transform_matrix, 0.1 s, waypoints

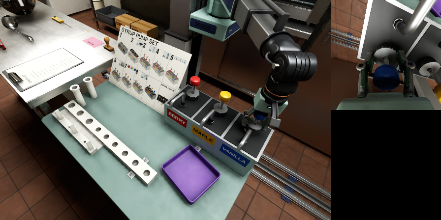R 501 -563 164, 0 0 -100, -91 -41 0, 51. Base. Camera 497 -1040 634, -42 52 -75, 76 65 2
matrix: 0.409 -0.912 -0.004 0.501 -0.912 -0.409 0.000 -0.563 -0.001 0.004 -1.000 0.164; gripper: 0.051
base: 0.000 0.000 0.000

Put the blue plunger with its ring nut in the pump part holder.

matrix: 0.413 -0.911 -0.004 0.501 -0.911 -0.413 0.000 -0.563 -0.001 0.003 -1.000 0.167; gripper: 0.040
